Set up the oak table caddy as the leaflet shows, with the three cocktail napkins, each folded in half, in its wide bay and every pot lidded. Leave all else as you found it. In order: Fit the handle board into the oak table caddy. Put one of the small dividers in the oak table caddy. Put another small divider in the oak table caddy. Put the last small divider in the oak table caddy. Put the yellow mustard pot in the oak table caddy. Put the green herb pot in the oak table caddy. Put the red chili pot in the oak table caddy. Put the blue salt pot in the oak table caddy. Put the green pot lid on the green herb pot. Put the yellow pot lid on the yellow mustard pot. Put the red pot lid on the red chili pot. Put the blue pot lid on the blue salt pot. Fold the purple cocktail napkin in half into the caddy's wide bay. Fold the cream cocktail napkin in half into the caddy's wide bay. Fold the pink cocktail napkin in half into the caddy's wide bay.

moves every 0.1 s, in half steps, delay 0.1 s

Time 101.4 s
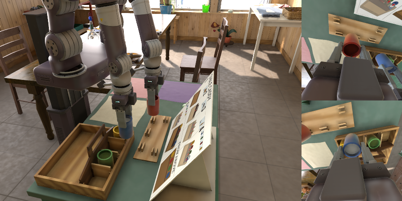C531 R477628423500600500476500403056e460503433 L503628461501600500477500403055e483512494

R471498440 L445496443498502500500
R471498440 L446498445
R471496438 L444498445
R471496438 L441498443
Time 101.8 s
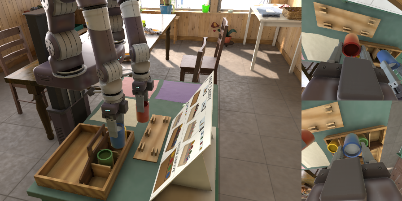C531 R470628408500600500476501403056e454504423 L491627447501600500476500403055e474516487

R471496440 L441496443
R471498442 L443496443
R471498440 L444498445500500502500
R469498442 L444498447
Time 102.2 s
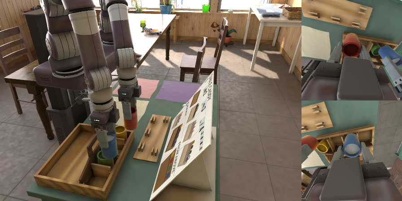C531 R465628397500600500476500403056e450505418 L480627436501600500476500403055e469519482

R469502449 L444500449
R468506457 L445502451
R471510473 L453508462
R476512488 L465512476
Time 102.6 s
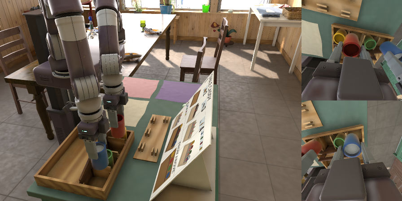C531 R459629386500600500476501403056e446507411 L469628424500600501476501403055e462525477

R485508497 L480512491
R492502501 L490506500
L496502503
hold
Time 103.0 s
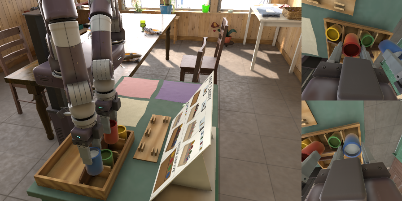C531 R455631384500600500476500403056e444509409 L464631421500600501476501403055e459529474

hold
hold
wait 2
R501496506 L501498506
L501498508
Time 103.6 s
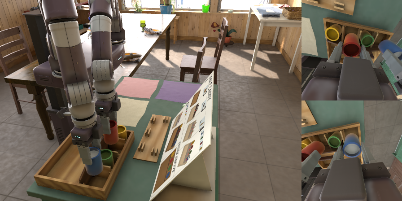C531 R455631384500600500476500403056e444509409 L464631421500600500476500403055e459529474

hold
hold
hold
R499498504 L498498502
R499502504 L498502502
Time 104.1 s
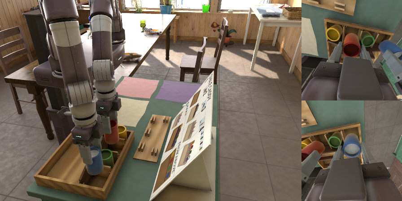C531 R455631384500600500476500403056e444509409 L464631421500600500476500403055e459529475

R498504502 L497504505
R498506502 L497506505
R498508502 L497508505
R496508503 L499510504
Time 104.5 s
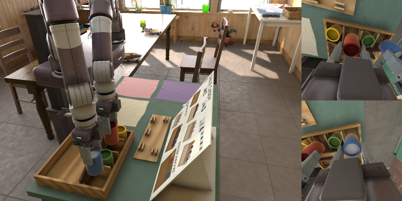C531 R455632384500600500476500403056e444510408 L464632421500600500476500403055e459530474

R496508503 L499508504
R498508502 L499508504
R498508502 L499508504
R498508502 L499508504
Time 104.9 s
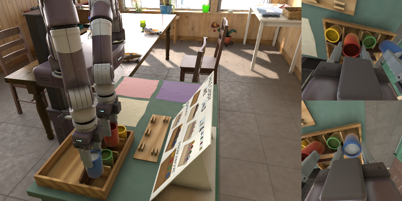C531 R455635384500600500476500403056e445512407 L464635422500600500476500403055e459531474

R499508504 L498508502
R499508504 L498508502
R498508502 L498508502
R500508502 L499508504
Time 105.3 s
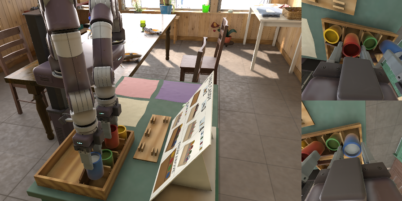C531 R455638385500600500476500403056e445513406 L464637422500600501476501403055e459533473

R500508502 L498510502
R499508504 L498510502
R499508504 L498508502
R498508502 L499506504
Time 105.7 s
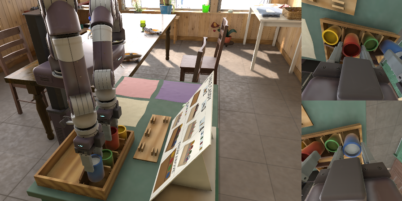C531 R455640384500600500476500403056e446515404 L464640422500600501476501403055e459535472

R498508502 L499508504
R498508502 L499508504
R498508502 L498508502
R498508502 L500508502
